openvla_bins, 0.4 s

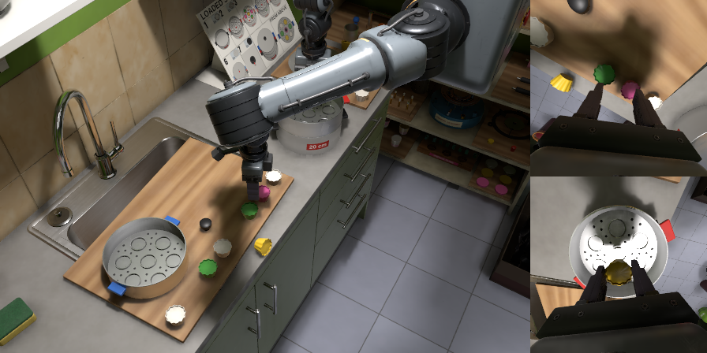R 133 -256 1525, 1 67 74, 99 10 -11, 44. L -27 27 1378, 1 67 74, 10 -74 67, 53. Base. Camera 1138, -1 -67 -74

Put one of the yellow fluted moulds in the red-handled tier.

127 135 132 128 128 128 93 113 157 131 128 130 129 145 128 128 128
